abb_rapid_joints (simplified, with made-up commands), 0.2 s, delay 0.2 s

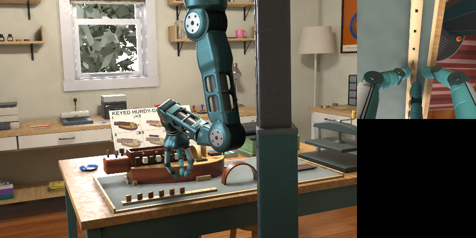R joints 38 -18 129 -31 -89 -141, 214 -197 95, -15 7 -99, -8 99 8, 21, tips 0 -19 152, 16 9 152, -16 9 152. Torso joints 727. Base. Camera -16 1230 503, 16 -98 -14, -99 -16 -3
MoveAbsJ [38.1,-17.9,129.3,-30.7,-88.7,-141.0], v10, fine, tool0;
g_MoveTo 20.6;
Set_thumb [0.0,-19.0,152.4];
Set_index [15.7,9.1,151.9];
Set_middle [-16.1,9.3,152.1];
Set_torso [727.2];
Set_base [0.0,0.0,0.0];

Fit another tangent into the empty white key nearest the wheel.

MoveAbsJ [38.1,-18.5,125.9,-30.6,-85.3,-138.8], v80, fine, tool0;
g_MoveTo 20.9;
Set_thumb [0.0,-19.2,152.4];
Set_index [15.3,8.7,152.7];
Set_middle [-16.4,9.3,151.9];
Set_base [-0.1,0.0,0.0];
